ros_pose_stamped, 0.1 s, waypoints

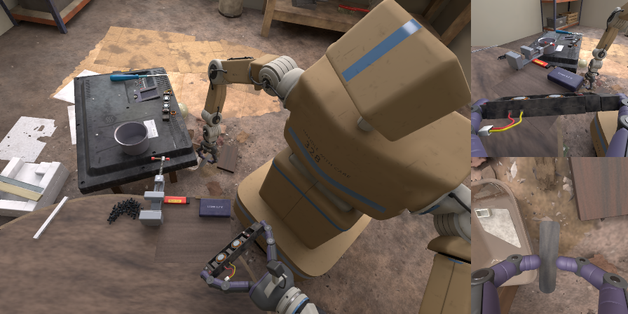R 202 -493 82, 11 -1 -99, -36 93 -4, 17, tips 0 -18 130, 0 15 130. L 492 -4 586, 1 -91 -40, -100 -1 0, 126, tips 0 88 137, 0 -85 138. Camera 624 52 1121, -45 -37 -82, -76 64 13
right_pose: {position: {x: 0.2018, y: -0.4929, z: 0.0824}, orientation: {x: -0.185, y: 0.981, z: -0.013, w: 0.052}}
right_gripper: {position: 0.0169}
right_thumb: {thumb_x: 0.0000, thumb_y: -0.0182, thumb_z: 0.1303}
right_index: {index_x: 0.0000, index_y: 0.0153, index_z: 0.1302}
left_pose: {position: {x: 0.4916, y: -0.0036, z: 0.5860}, orientation: {x: 0.595, y: -0.590, z: 0.387, w: 0.385}}
left_gripper: {position: 0.1261}
left_thumb: {thumb_x: 0.0000, thumb_y: 0.0880, thumb_z: 0.1371}
left_index: {index_x: 0.0000, index_y: -0.0849, index_z: 0.1377}

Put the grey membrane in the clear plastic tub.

right_pose: {position: {x: 0.2275, y: -0.5648, z: 0.0810}, orientation: {x: -0.147, y: 0.984, z: -0.017, w: 0.095}}
right_gripper: {position: 0.0022}
right_thumb: {thumb_x: 0.0000, thumb_y: -0.0131, thumb_z: 0.1273}
right_index: {index_x: 0.0000, index_y: 0.0090, index_z: 0.1273}
left_pose: {position: {x: 0.4912, y: -0.0037, z: 0.5856}, orientation: {x: 0.592, y: -0.594, z: 0.386, w: 0.386}}
left_thumb: {thumb_x: 0.0000, thumb_y: 0.0534, thumb_z: 0.1489}
left_index: {index_x: 0.0000, index_y: -0.0288, index_z: 0.1482}
